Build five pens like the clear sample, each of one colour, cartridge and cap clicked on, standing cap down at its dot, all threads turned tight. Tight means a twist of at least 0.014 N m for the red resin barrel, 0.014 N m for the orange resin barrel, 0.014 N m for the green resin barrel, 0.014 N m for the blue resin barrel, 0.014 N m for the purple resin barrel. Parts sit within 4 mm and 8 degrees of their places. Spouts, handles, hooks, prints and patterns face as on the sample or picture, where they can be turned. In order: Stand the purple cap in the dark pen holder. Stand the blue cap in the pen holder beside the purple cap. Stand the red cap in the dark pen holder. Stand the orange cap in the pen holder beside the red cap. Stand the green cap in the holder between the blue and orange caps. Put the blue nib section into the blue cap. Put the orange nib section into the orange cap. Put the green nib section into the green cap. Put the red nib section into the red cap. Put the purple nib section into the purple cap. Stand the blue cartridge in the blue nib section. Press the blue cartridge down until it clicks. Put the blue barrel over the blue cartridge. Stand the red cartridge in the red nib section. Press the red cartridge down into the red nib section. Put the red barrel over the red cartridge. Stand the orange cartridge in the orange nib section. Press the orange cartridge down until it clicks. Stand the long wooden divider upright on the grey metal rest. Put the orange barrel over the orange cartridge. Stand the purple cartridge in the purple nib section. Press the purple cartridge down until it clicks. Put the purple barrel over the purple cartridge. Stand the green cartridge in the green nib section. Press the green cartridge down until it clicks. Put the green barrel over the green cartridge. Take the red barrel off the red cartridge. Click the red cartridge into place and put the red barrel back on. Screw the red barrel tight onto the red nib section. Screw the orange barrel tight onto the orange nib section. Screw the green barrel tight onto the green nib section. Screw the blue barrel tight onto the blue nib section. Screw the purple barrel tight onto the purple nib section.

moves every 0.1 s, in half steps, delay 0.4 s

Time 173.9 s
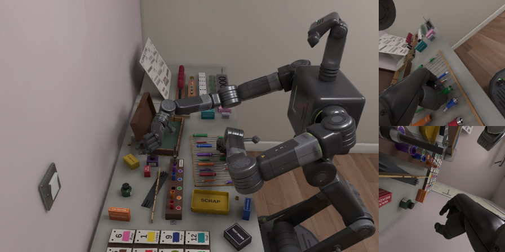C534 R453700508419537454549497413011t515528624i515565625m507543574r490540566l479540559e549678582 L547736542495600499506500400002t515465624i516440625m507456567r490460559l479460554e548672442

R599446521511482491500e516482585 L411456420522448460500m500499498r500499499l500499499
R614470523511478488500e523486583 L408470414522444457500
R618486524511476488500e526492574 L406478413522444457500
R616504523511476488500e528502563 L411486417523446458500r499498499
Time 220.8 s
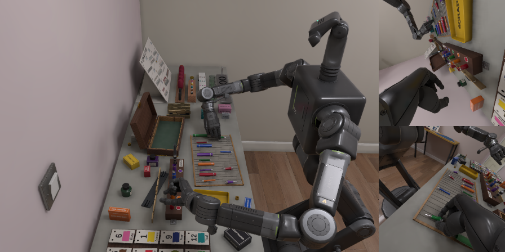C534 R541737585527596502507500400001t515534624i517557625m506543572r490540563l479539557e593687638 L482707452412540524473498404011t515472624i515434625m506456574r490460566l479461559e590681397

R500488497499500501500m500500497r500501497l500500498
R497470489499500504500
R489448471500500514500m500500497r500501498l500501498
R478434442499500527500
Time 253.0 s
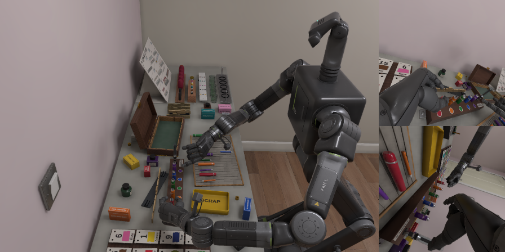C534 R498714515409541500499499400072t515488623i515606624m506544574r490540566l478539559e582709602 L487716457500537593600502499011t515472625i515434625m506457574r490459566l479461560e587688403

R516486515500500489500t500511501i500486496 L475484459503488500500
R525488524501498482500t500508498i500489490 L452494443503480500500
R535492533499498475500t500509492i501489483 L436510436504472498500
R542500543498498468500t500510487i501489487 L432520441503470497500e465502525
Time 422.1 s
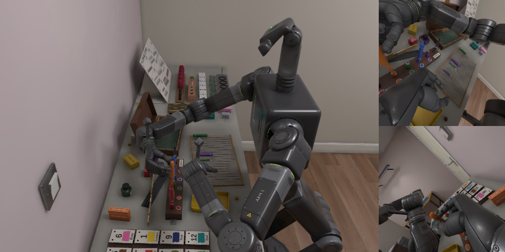C534 R485695476586507449449500414001t516535624i517558625m506545562r490543556l478542551e515691572 L524709488573552545567457440011t515472625i516435626m507456574r490460566l479461560e535674378

R499512504508500500500
R497518503
R500520503
R501526501
R501532501
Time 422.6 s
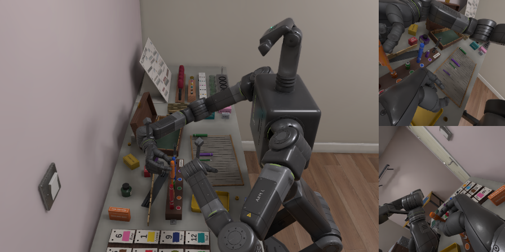C534 R485696477586508450449502414001t516535624i517558625m506545562r490543556l478542551e514690573 L524709488573552545567457440011t515472625i516435626m507456574r490460566l479461560e535674378

R503536500
R503536500
R503534503501500501500
R503532503
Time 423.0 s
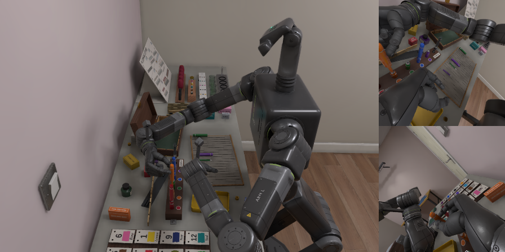C534 R485701477586509450449504414001t516535624i517558625m506545562r490543556l478542551e515692571 L524709488573552545567457440011t515472625i516435626m507456574r490460566l479461560e535674378

R501524501
R501516501
hold
hold
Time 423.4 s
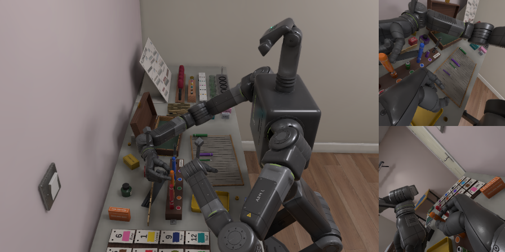C534 R485708477586509450449504414001t516535624i517558625m506545562r490543556l478542551e516694569 L524709488573552545567457440011t515472625i516435626m507456574r490460566l479461560e535674378

R501498501
hold
hold
Rt501508498i500492498
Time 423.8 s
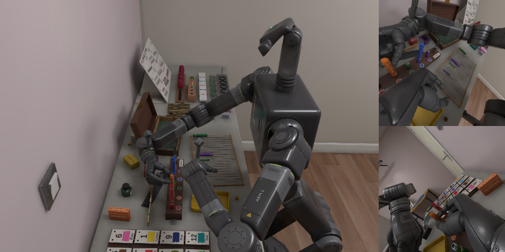C534 R485711477586510450449504414001t516535624i517558625m506545562r490543556l478542551e517695568 L524709488573552545567457440011t515472625i516435626m507456574r490460566l479461560e535674378

Rt501500500i500499500
Rt500499500i500501500
Rt500498500i500501500
Rt500498500i500502500
Rt500498500i500502500
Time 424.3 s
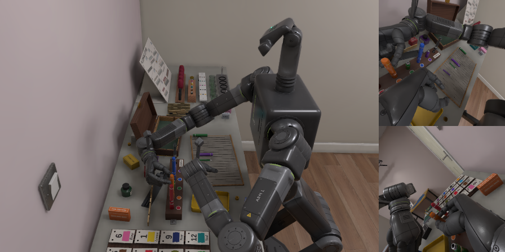C534 R485712477586510450449504414002t516535624i517559626m506545562r490543556l478542551e517695568 L524709488573552545567457440011t515472625i516435626m507456574r490460566l479461560e535674378

Rt500497500i500503500
Ri500503500m500499504r500498504l500499503
Rt500498500i499503499m500499506
Rt499498500m500501507r500498507l501498506
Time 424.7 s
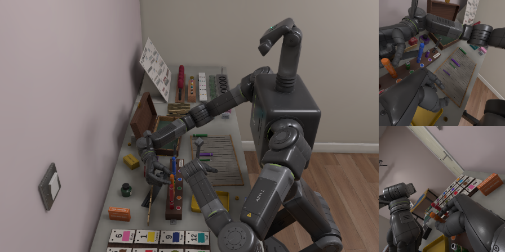C534 R485712477586510450449504414006t516532624i517561626m506545562r490543556l478542551e517695568 L524709488573552545567457440011t515472625i516435626m507456574r490460566l479461560e535674378

Rm500500503l500499504
Ri499501500m500498504r500500503l500500503
R501496501m500498504r500500502l500500502
R500492503r500500502
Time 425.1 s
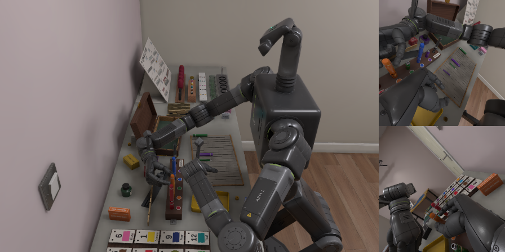C534 R485711477586510450449504414010t516530624i516564625m506544567r490541559l478541553e517695568 L524709488573552545567457440011t515472625i516435626m507456574r490460566l479461560e535674378

R497486506r500500502
R495478509m500501502r500500502l501500501e492488509
R490468510e487482510
R485456510e485478510
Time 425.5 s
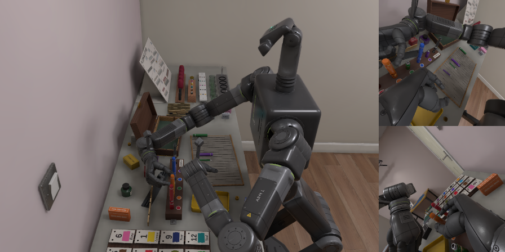C534 R485711477586510450449504414011t515529624i515566625m506542572r490541563l478540557e516694568 L524709488573552545567457440011t515472625i516435626m507456574r490460566l479461560e535674378

R485458510l500499501
hold
hold
R503498503
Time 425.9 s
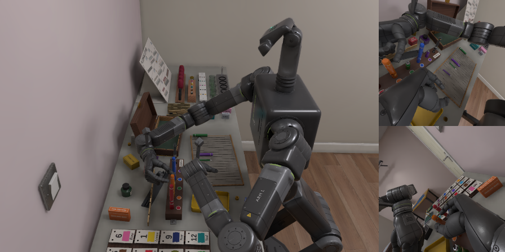C534 R483707478586510450449504414011t515528624i515566625m506543574r490541566l479540559e514691569 L524709488573552545567457440011t515472625i516435626m507456574r490460566l479461560e535674378

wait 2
Rt500496501i499506501
Rt500483503i499519503
Rt500470501i500531500
Rt500465498i500533497
